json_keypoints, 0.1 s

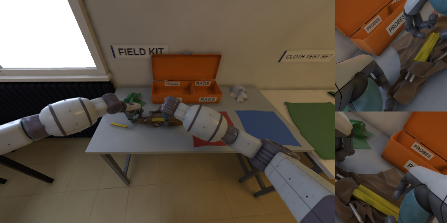R 733 11 835, 0 1 -100, 100 4 0, 22, tips 24 29 133, 25 87 135, 8 54 93. L 745 208 824, 0 0 -100, -88 48 0, 2, tips 24 -41 133, 27 -71 135, 9 -56 79. Base. Head 0 45. Camera 196 0 1447, 71 0 -71, 0 -100 0
{"right": {"points": [732.9, 10.0, 954.8, 712.4, 9.8, 834.7, 753.9, 11.5, 834.9], "thumb": [23.9, 29.0, 132.9], "index": [25.0, 87.5, 135.0], "middle": [8.4, 54.4, 93.0]}, "left": {"points": [744.7, 208.0, 943.6, 734.9, 213.0, 823.6, 754.4, 202.3, 823.6], "thumb": [24.0, -40.9, 132.7], "index": [27.2, -71.1, 135.1], "middle": [8.8, -55.9, 78.7]}, "base": [0.0, 0.0, 0.000], "head": [0.001, 0.786]}

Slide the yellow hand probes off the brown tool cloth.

{"right": {"points": [732.9, 10.0, 951.8, 712.4, 9.8, 831.7, 753.9, 11.5, 831.8], "thumb": [23.9, 28.5, 133.3], "index": [24.8, 87.8, 135.0], "middle": [8.4, 54.1, 93.1]}, "left": {"points": [744.9, 208.0, 942.9, 735.8, 212.6, 822.9, 753.7, 202.9, 822.9], "thumb": [24.4, -44.4, 131.5], "index": [27.9, -67.3, 133.4], "middle": [8.8, -56.1, 78.4]}, "base": [-0.1, 0.0, 0.000]}
